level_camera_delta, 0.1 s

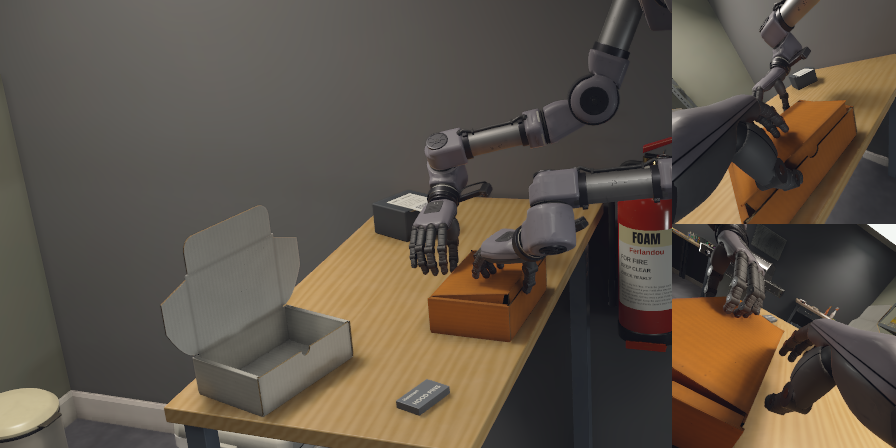R 136 749 1777, 0 92 -40, -41 -37 -84, 61, tips 15 9 125, 24 85 126, 5 85 125, -14 85 122, -36 85 109. L 242 727 1655, 2 92 39, 58 30 -76, 60, tips 15 -10 124, 24 -84 125, 5 -85 125, -14 -82 121, -36 -85 110. Base. Camera 1665, -4 34 94, 99 11 0

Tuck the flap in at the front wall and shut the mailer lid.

R500500500t500500500i500500500m500500500r500500500l500500500 L501501500500500499499t500500500i500500500m500501500r500503501l500500500
